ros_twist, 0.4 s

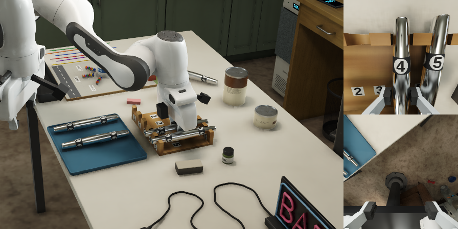R 576 -94 258, 0 0 -100, 0 -100 0, 80. L 877 279 42, 12 -1 -99, 55 -83 7, 28. Camera 1061 -1130 924, -12 85 -51, 98 17 5

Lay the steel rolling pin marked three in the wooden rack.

right_twist: {linear: {x: 0.000, y: 0.000, z: 0.000}, angular: {x: 0.00, y: 0.00, z: 0.00}}
right_gripper: {position: 0.080}
left_twist: {linear: {x: -0.007, y: 0.003, z: 0.041}, angular: {x: 0.01, y: 0.00, z: 0.00}}
left_gripper: {position: 0.028}
